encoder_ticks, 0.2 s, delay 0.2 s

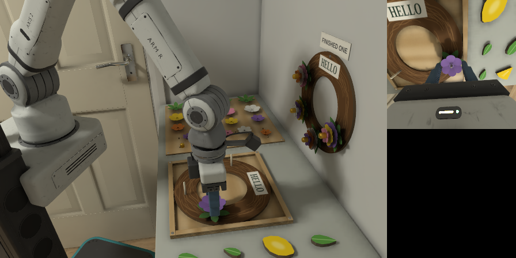R joints 99 39 108 -1 33 -33, -26 -511 47, -1 0 -100, -91 -41 1, 51. Torso joints 526. Base. Camera -473 -663 499, 81 33 -50, 33 -94 -8
3179,2492,3272,2041,2424,1670,51,526,0,0,2048

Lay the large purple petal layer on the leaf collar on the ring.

3179,2507,3272,2041,2408,1670,49,526,0,0,2048
